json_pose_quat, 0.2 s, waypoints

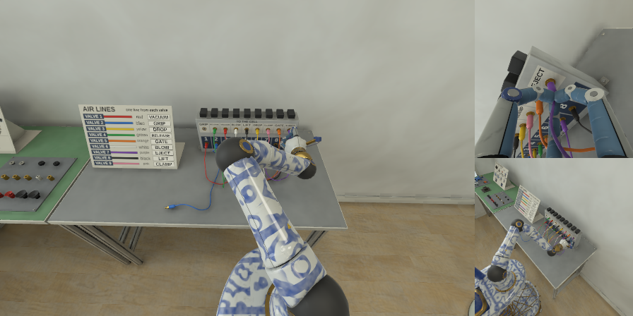R 690 -92 1009, 98 -2 -21, -21 1 -98, 0, tips 0 -6 131, 6 5 132, -6 5 131. Base. Head 0 48. Camera 16 151 1594, 67 0 -74, 0 -100 0
{"arm": {"position": [0.690, -0.092, 1.009], "rotation": [0.441, -0.545, 0.557, -0.445], "gripper": 0.000, "thumb": [0.000, -0.006, 0.131], "index": [0.006, 0.005, 0.132], "middle": [-0.006, 0.005, 0.131]}, "base": [0.000, 0.000, 0.000], "head": [0.000, 0.836]}

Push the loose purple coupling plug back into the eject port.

{"arm": {"position": [0.690, -0.092, 1.008], "rotation": [0.443, -0.545, 0.556, -0.444], "gripper": 0.012, "thumb": [0.000, -0.018, 0.132], "index": [0.015, 0.009, 0.131], "middle": [-0.015, 0.009, 0.131]}, "head": [-0.009, 0.836]}
